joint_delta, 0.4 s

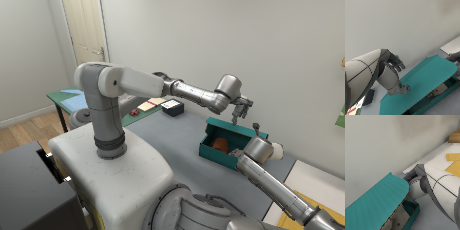R joints 48 55 -57 127 17 -85 146, 671 -176 146, 54 51 -67, 63 -77 -8, 2, tips 18 48 132, 24 68 135, 7 64 135, -11 60 131. L joints 89 32 -67 110 51 -100 94, 649 -46 258, 12 0 -99, -99 -5 -12, 51, tips 13 -17 134, 25 -84 135, 7 -85 135, -11 -85 132. Torso joints 641. Base. Camera -110 -346 724, 63 59 -51, 69 -73 1

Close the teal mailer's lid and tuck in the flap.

R500500501500502502500498t501510496i500497499m500494498r500500500 L543498437505558494610510t500504500i500495500m500496500r500496500 T499 B500500500
